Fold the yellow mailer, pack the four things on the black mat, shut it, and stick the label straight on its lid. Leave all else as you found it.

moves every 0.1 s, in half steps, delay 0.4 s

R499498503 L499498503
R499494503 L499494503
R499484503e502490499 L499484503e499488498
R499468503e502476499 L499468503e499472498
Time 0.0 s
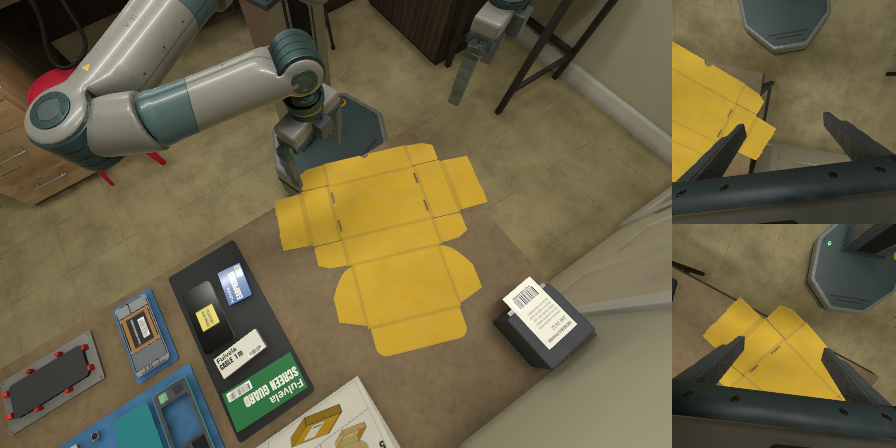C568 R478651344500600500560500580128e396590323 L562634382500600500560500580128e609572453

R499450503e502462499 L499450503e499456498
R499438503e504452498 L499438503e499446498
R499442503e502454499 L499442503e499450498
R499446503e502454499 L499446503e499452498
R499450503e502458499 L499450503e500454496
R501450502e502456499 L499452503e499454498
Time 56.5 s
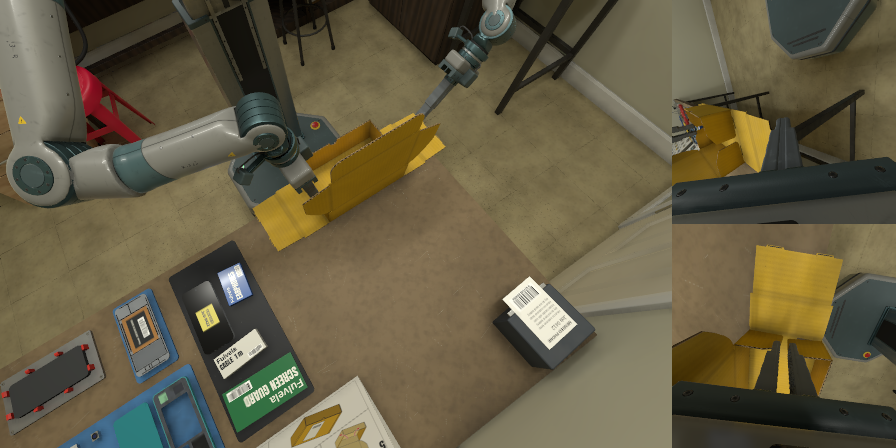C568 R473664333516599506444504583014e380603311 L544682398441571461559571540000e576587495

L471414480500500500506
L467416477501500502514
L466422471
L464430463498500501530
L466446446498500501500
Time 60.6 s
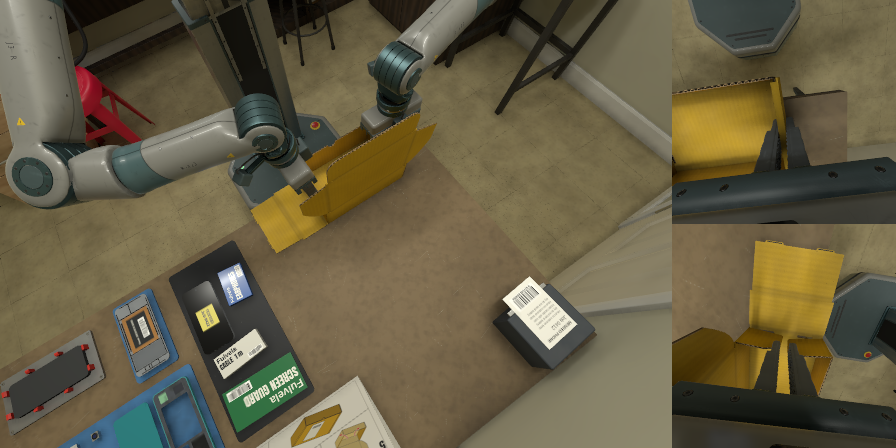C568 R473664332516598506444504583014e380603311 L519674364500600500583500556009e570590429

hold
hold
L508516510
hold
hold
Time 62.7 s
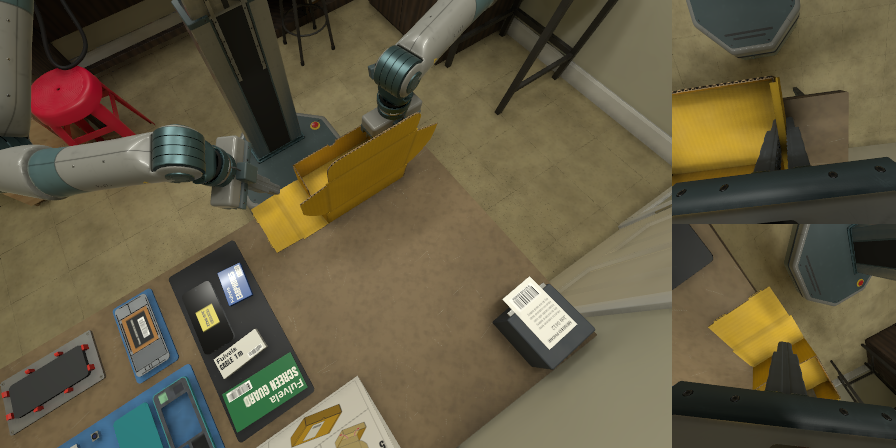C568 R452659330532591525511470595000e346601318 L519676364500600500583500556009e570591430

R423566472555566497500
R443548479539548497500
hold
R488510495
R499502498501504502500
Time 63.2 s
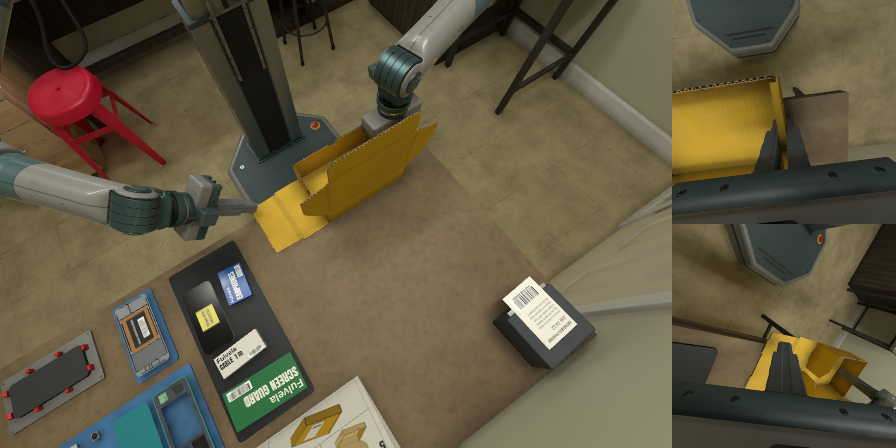C568 R436671324549578538548439563000e325599328 L519676364500600500583500556009e570591430

hold
hold
hold
R503518505500500500500
R507536508
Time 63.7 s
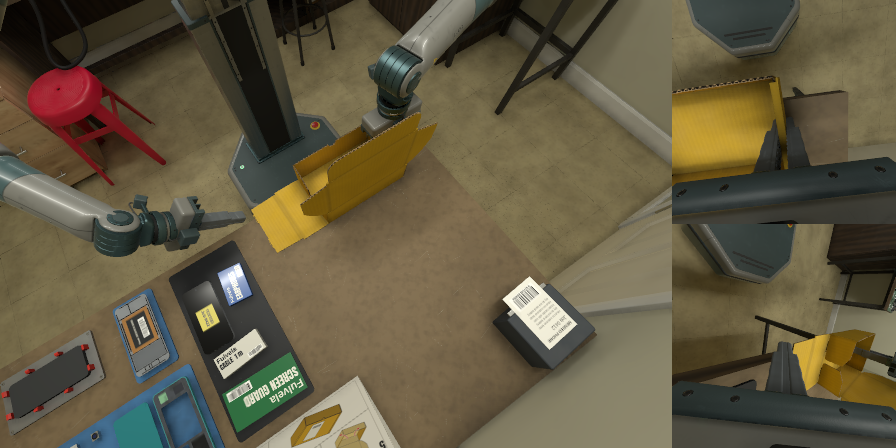C568 R429677321559570540558429540000e320599333 L519676364500600500583500556009e570591430

R514538513
R520526516
R527508519
R529496520
R526470518
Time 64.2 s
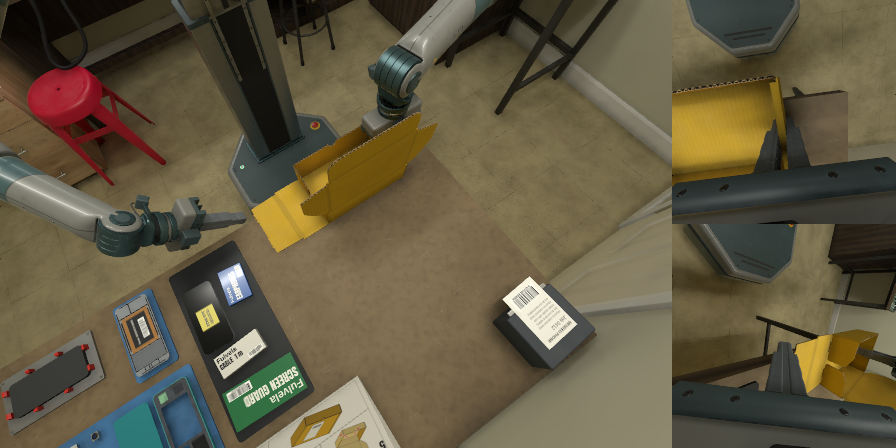C568 R429679321559571540558429540000e320601333 L519676364500600500583500556009e570591430

R519444514e493476483
R518424513
R522414515500500500510 L504512507501500502500
R530414518500500500506
R537416518502500499510
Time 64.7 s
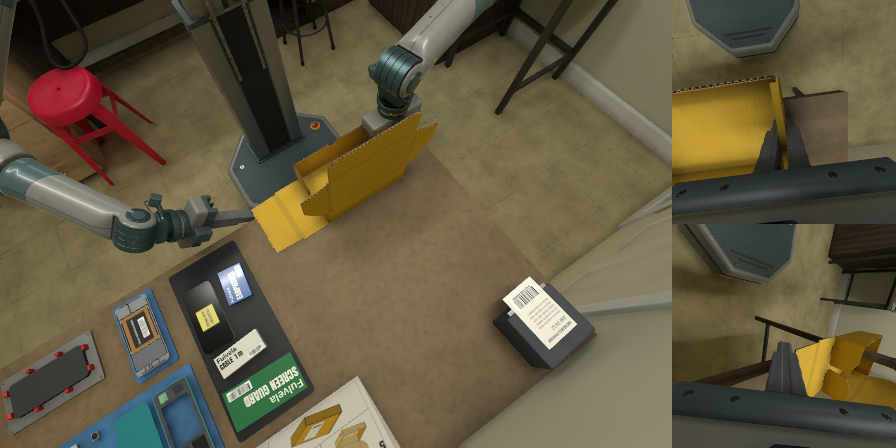C568 R433682325559571540558429540000e323604334 L519676364500600500583500556009e570591430

R546422513 L501512506
R555432508501500497529
R568446503
R580464499500500500518
R587480496
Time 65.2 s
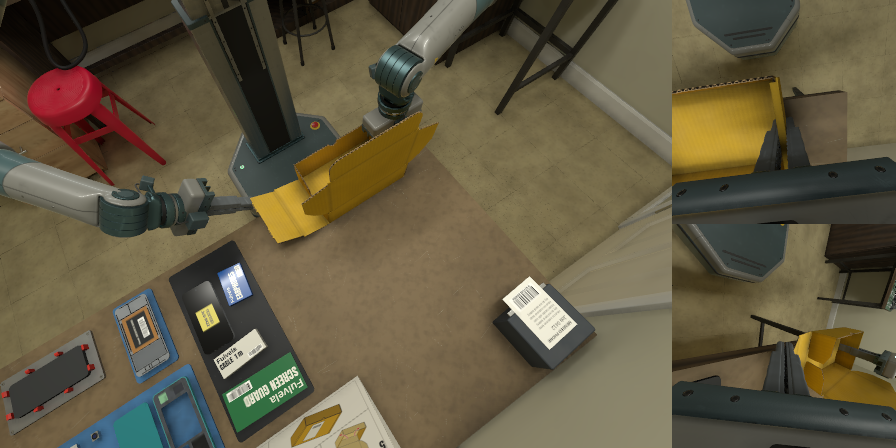C568 R437667327558571539559430540002e321597330 L520676364500600500583500556009e570591430

R590494494
R590500498
R590502505
R588504518
R582506528498502501500
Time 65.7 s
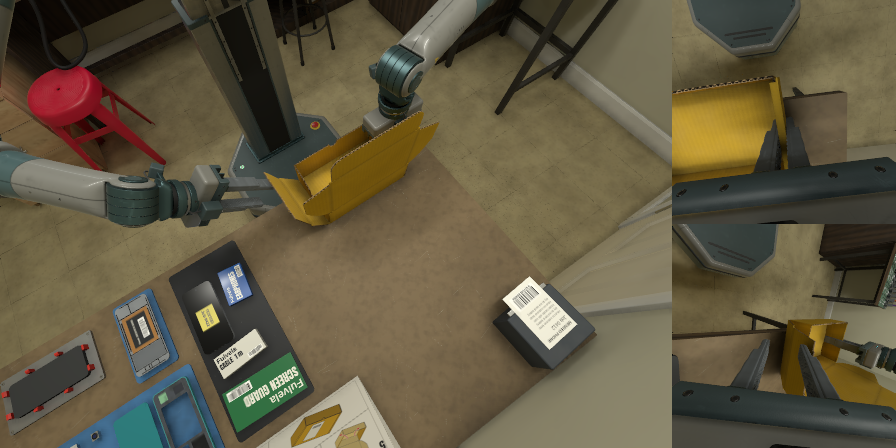C568 R448657328559571540558429540049e330600325 L520676364500600500582500557009e570591430

R571508534491500512500
R557508533483500523500
R542510527475500534500
R531512519473502538503
R524514514470502542503
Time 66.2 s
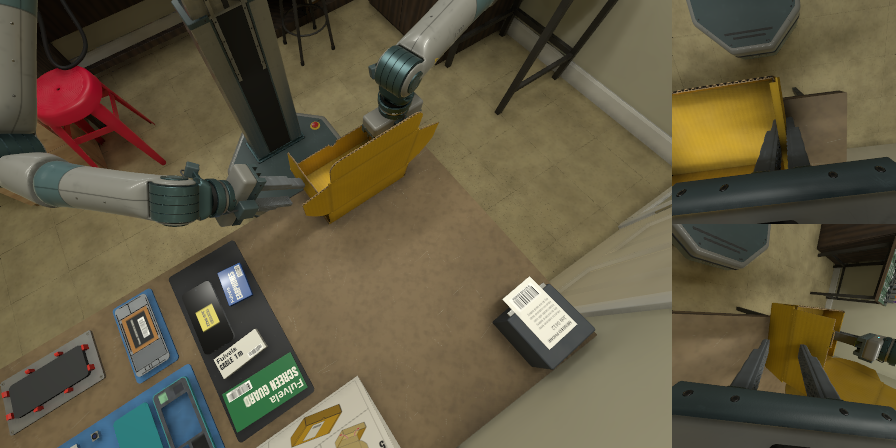C568 R467658329558571540559429540049e345608322 L520676364500600500582500557009e570591430

R514518508471502543500
R507528505471500543500
R504540503471500543495
R501552502472500541500
R500558500474500540500
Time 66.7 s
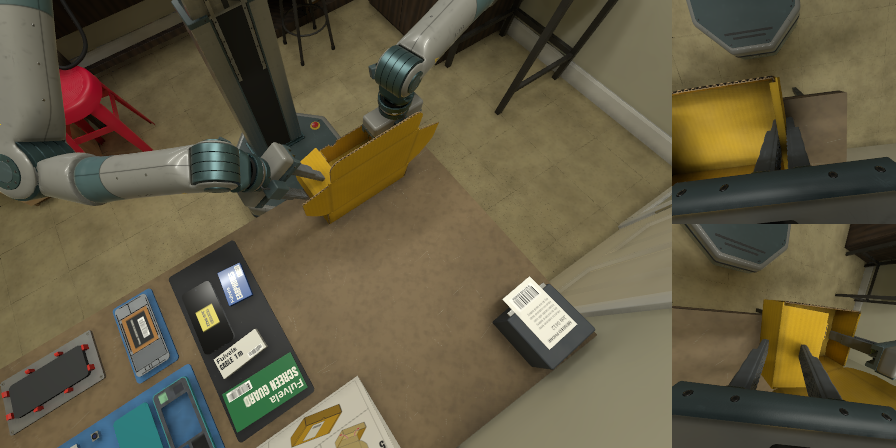C568 R475660334543586529571448548051e362609318 L520676364500600500582500557009e570591430

R498562501474500540500
R497560499476500539500
R497544499481500529500
R497524499488500516482
R491508496
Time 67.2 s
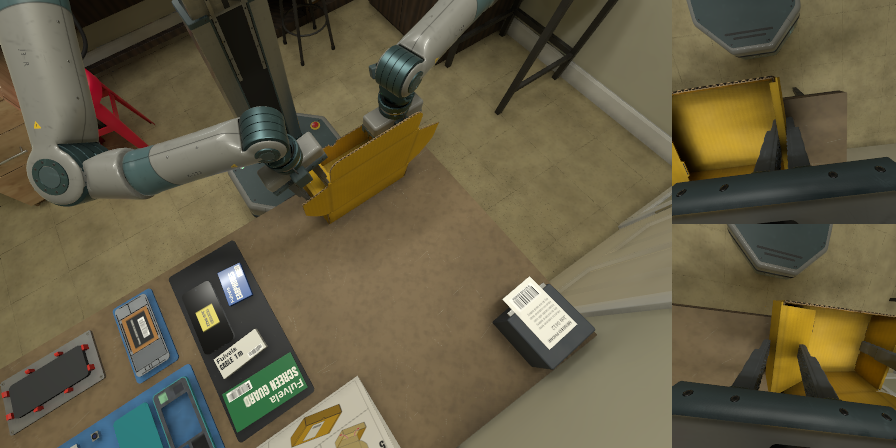C568 R477667334517598512581479554046e381610316 L520676364500600500582500557009e570591430

R484502493496500502470
R484498491
R484498491499500503490
R486498492499500503490
R487498493499500503491
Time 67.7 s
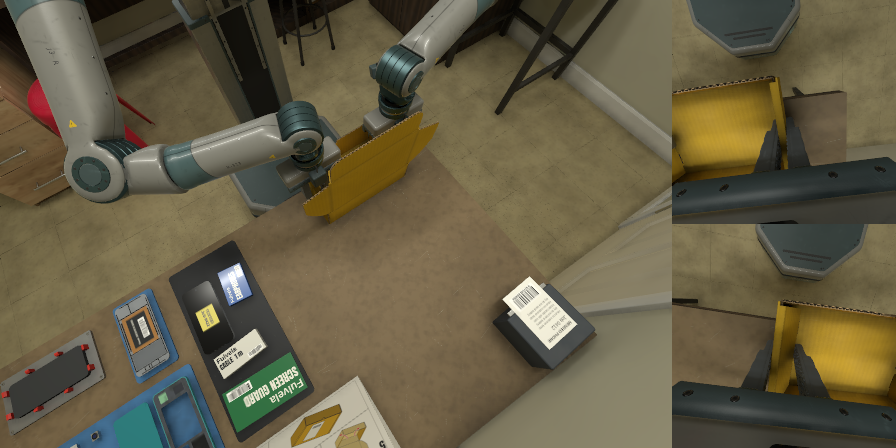C568 R476675334500600500583500556030e393611317 L520676364500600500582500557009e570591430

R493500495499500503494
R494500497499500503495
hold
hold
R494506497500500500508e498494496
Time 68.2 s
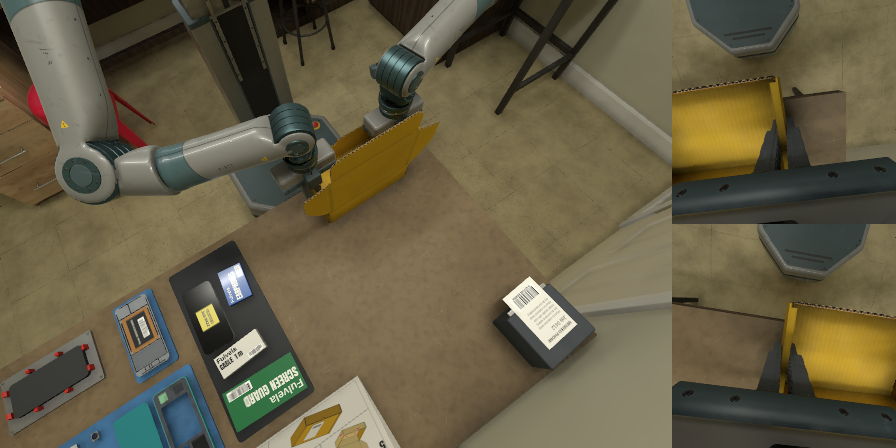C568 R474675333501600500583499556009e390610317 L520676364500600500583500556009e570591430

R494512497
R493518495
R493522495
R493522495501502502508
hold
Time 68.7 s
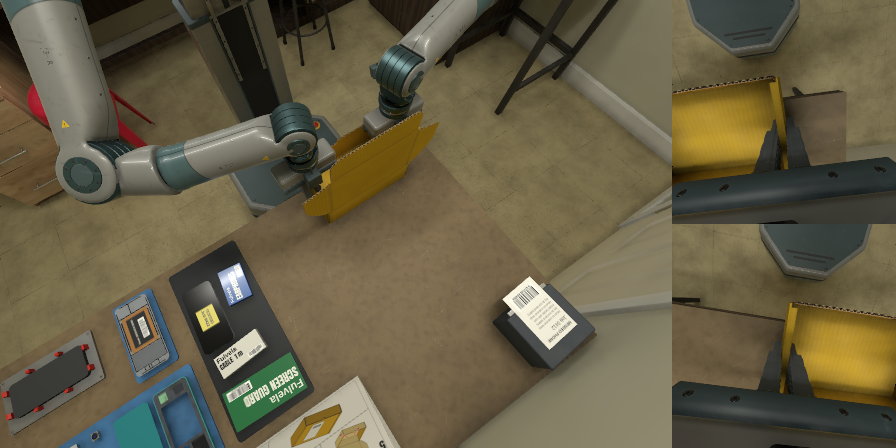C568 R474675332500600500583500556009e390610317 L520676364500600500583500556009e570591430

hold
hold
hold
hold
R491508496500500500490
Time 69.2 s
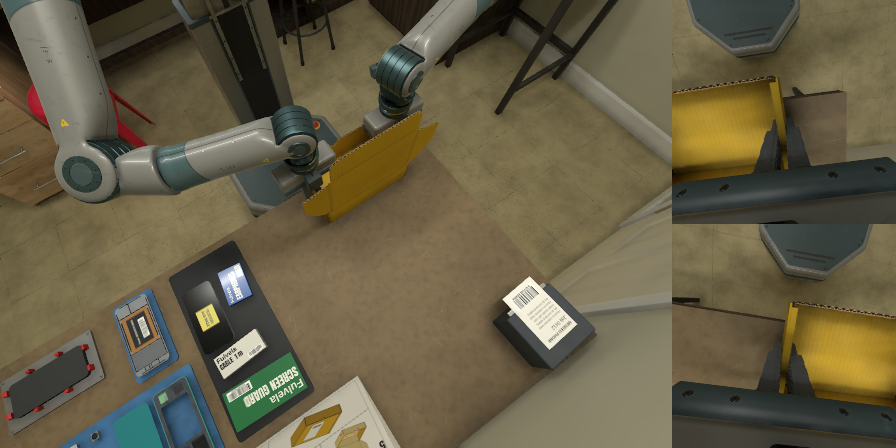C568 R474676332500600500583500556010e390610317 L520676364500600500583500556009e570591430

L497510504
R494500494 L497504499
R498494492 L497498490
R501488481 L500494479e496492480
R505486472 L503488469500502500500e493488472
R509484463 L507486459e492484465
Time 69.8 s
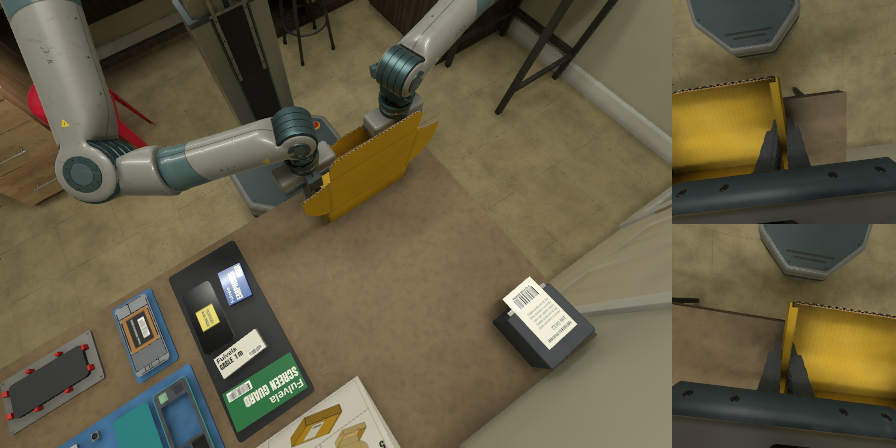C568 R474677332500600500583500556009e390610317 L520676364500600500583500556009e570591430

R510486460 L507486455e489488463
R507490471 L504490466
R505494484 L502494478500500500500
hold
hold
